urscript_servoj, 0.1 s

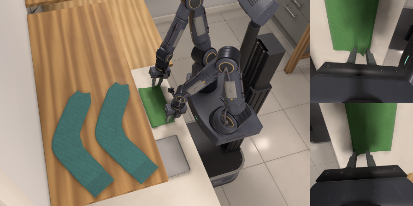R joints -16 14 -18 139 -35 19 -61, 328 -207 22, 19 7 -98, 98 -1 19, 28. L joints -66 37 -35 130 -2 20 -54, 328 41 23, 19 -3 -98, -98 -1 -19, 28. Torso joints 462. Base. Camera 724 866 1466, -20 -54 -82, -95 30 3
servoj([-0.2748, 0.2477, -0.3171, 2.4227, -0.6089, 0.3329, -1.0661]) # right
rq_move(190) # right
servoj([-1.1468, 0.6427, -0.6191, 2.2707, -0.0429, 0.3457, -0.9381]) # left
rq_move(190) # left
set_torso([0.462])
set_base([0.000, 0.000, 0.0000])

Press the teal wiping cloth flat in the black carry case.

servoj([-0.2749, 0.2471, -0.3164, 2.4224, -0.6085, 0.3343, -1.0667]) # right
servoj([-1.1472, 0.6391, -0.6206, 2.2710, -0.0444, 0.3493, -0.9391]) # left
